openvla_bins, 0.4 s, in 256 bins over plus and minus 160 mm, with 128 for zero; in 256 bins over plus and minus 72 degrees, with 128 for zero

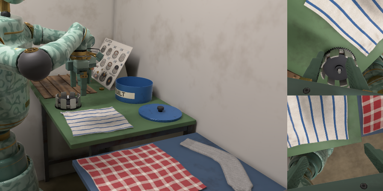R -259 -29 1123, -7 94 32, 51 31 -80, 110. L -287 -64 1375, -7 94 32, -60 22 -77, 44. Base. Camera 537, 7 -94 -32

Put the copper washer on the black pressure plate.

128 128 128 128 128 128 255 127 127 136 128 125 127 101 128 128 128
